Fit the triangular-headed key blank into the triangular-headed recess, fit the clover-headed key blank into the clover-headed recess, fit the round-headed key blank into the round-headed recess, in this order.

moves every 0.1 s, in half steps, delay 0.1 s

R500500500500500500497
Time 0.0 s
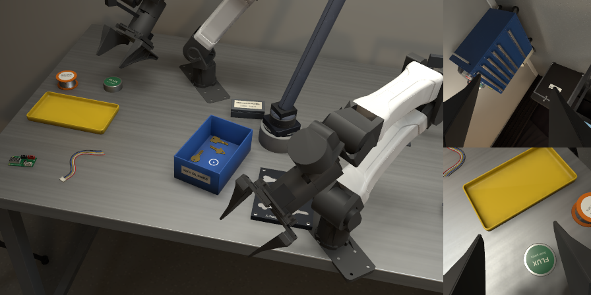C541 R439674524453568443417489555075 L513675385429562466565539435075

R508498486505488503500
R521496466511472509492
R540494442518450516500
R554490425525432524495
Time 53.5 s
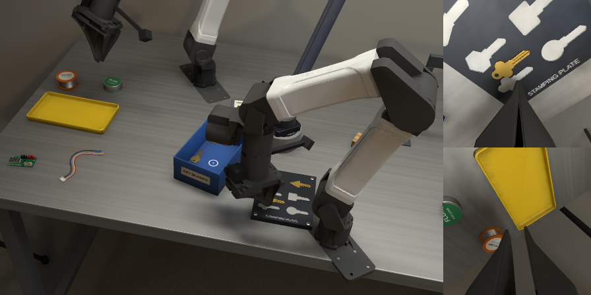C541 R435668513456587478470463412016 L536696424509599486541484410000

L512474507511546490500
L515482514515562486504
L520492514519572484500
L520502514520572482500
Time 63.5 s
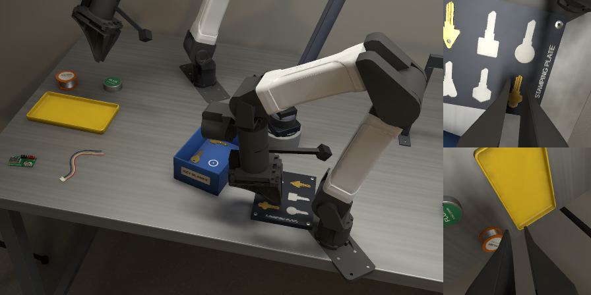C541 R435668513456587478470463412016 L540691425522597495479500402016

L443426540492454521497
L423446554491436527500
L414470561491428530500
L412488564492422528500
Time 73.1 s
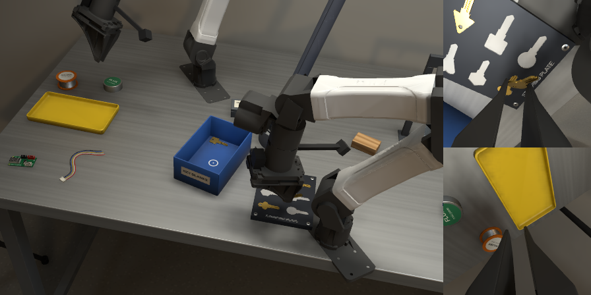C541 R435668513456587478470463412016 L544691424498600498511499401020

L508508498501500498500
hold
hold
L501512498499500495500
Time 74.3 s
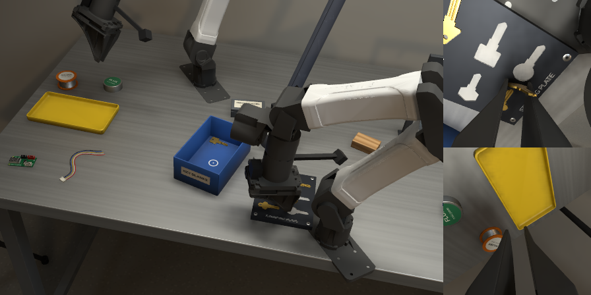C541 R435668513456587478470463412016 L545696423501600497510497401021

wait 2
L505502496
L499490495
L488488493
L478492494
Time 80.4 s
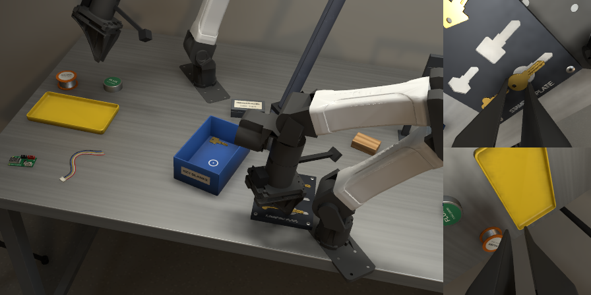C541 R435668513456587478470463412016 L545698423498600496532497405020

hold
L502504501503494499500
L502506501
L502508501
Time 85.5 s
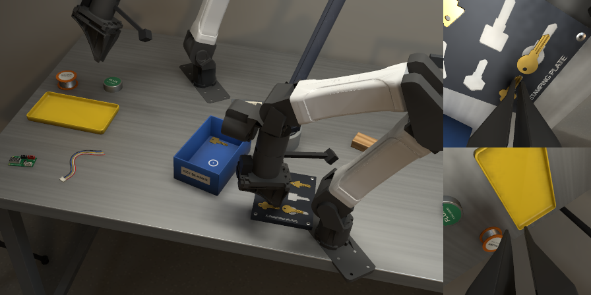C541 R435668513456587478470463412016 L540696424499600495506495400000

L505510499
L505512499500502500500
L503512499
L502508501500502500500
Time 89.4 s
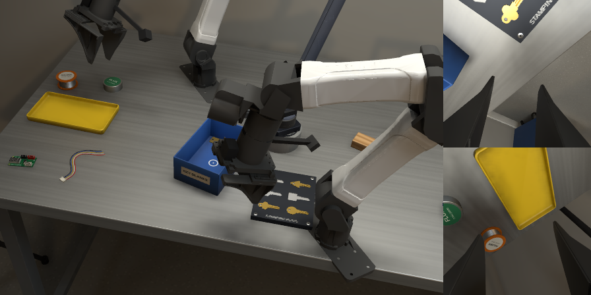C541 R435668513456587478470463412075 L522680417480598496524501403059

L393446445506474536500
L396446449507476535500
L409454457507482530500
L429464467506486525500
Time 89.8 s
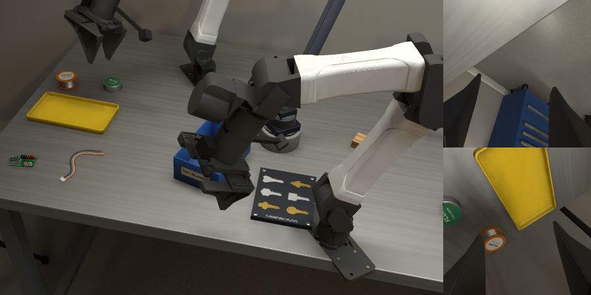C541 R435668513456587478470463412075 L504672408461592494540511409075

L456478480502492515500
L476486490
hold
hold
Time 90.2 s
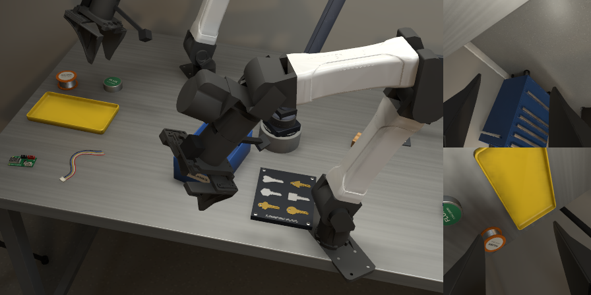C541 R435668513456587478470463412075 L496668404453588493545517412075

hold
hold
hold
hold
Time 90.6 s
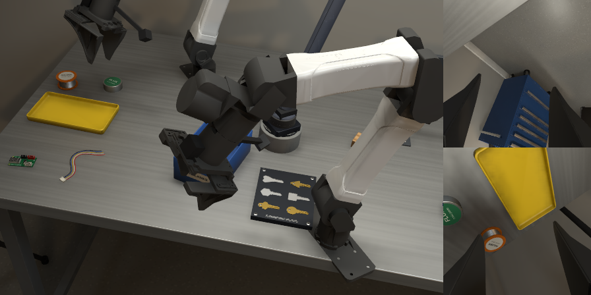C541 R435668513456587478470463412075 L496668404453588493545517412075

hold
hold
hold
hold
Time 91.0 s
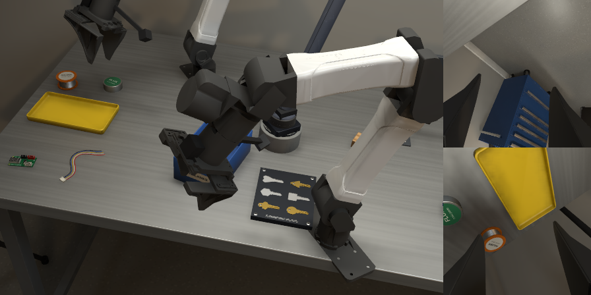C541 R435668513456587478470463412075 L496668404453588493545517412075

done
